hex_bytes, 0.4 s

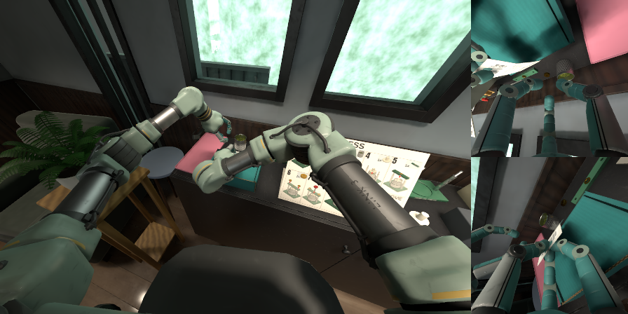R -9 448 496, 28 41 87, -13 91 -39, 0, tips 0 -7 146, 6 4 145, -6 4 145. L -49 423 593, 43 85 32, -86 27 43, 26, tips 0 21 147, 18 -10 147, -18 -11 147. Base. Head 6 43. Camera 608, 0 69 73, 100 0 0

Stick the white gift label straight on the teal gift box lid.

8177FD804800800800FFF8008008008008008008008008007FE801804800800800D1A800800800800800800800800800800800800800800
